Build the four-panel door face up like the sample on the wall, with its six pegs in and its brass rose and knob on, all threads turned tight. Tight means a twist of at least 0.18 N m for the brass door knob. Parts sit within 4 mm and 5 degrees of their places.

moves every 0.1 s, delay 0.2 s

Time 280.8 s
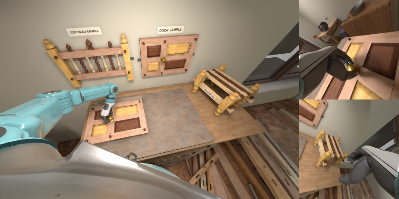C550 R638573301509598519541479589058t515511625i521584626m505584626e632536198 L429658339501600501534499594023t515472624i524435625m506434625e411577308 E519550

L501500500500489500500t500501500i500499500
L501500500500480500500t500501500i500498500m500498500e498498500
L501500500500465500500t500502500i500498500m500498500
L500500500500453500500t500503500i500497500m500497500
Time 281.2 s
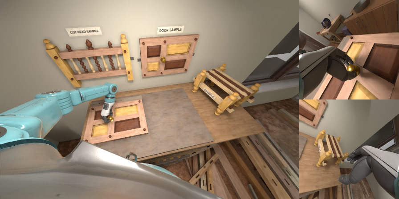C550 R638573301509598519541479589058t515511625i521584626m505584626e632536198 L430658339501600501522499598026t515474625i524434625m507432625e411577308 E519550

L499500499500447500500m500498500
L499500499500445500500
L499500500500445499500i500499500
L500499500500446499500e466491474
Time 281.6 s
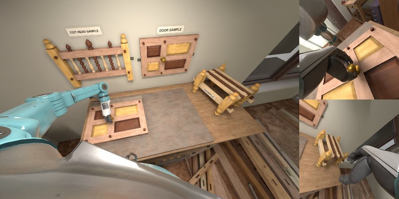C550 R638573301509598519541479589058t515511625i521584626m505584626e632536198 L430658339500600501455499589032t515476625i524431625m507429625e406577305 E519550

L500499500500446499500i500499500
L500500500500445499500
L500500499500445499500
L500500499500447499500
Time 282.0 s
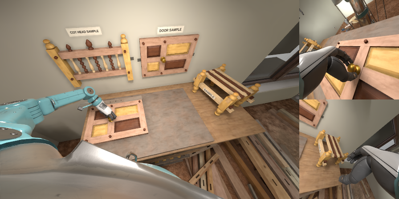C550 R638573301509598519541479589058t515511625i521584626m505584626e632536198 L430658339499600501402499519032t515477625i524430625m507429625e388572290 E519550

L501499499501461499500
L501499499501477499500
L501500499500485500500e496489501
L500501500500486500500
